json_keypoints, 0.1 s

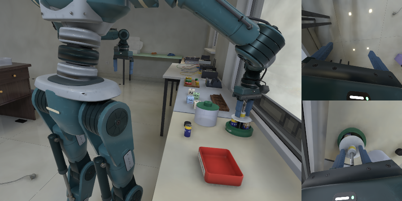R 430 -472 84, 0 0 -100, -78 62 0, 42. L 463 218 168, 0 0 -100, 0 100 0, 110. Base. Camera -394 -492 369, 82 48 -33, 52 -85 6
{"right": {"points": [430.6, -472.0, 204.0, 454.6, -491.1, 84.0, 406.3, -452.9, 84.1]}, "left": {"points": [463.6, 218.3, 288.3, 463.4, 283.3, 168.3, 463.5, 153.3, 168.3]}, "base": [0.0, 0.0, 0.000]}

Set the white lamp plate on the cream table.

{"right": {"points": [430.7, -472.1, 204.9, 445.6, -484.2, 84.9, 415.4, -460.2, 85.0]}}
